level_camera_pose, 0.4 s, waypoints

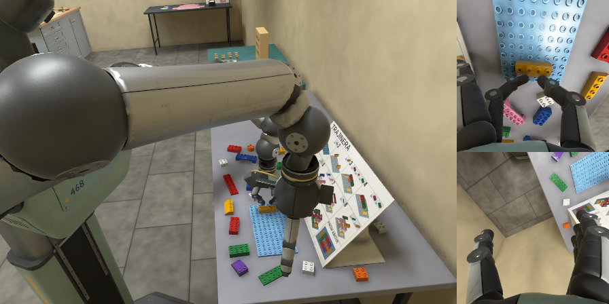R 99 464 381, 0 100 0, 32 0 95, 126, tips 0 -75 145, 23 74 147, 0 74 147, -23 74 147. L 96 757 776, 1 100 1, -100 1 -8, 13, tips 0 16 144, 23 -98 134, 0 -14 147, -23 -103 129. Base. Camera 1558, -3 57 82, 100 6 0
R525616345500600500532500595126t500500500i500500500m500500500r500500500 L524689444501600501400501492013t500500500i500500500m500500500r500500500 B500500500

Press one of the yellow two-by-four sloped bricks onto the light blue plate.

L523694444501600501400501492014t500501500i500494495m500499500
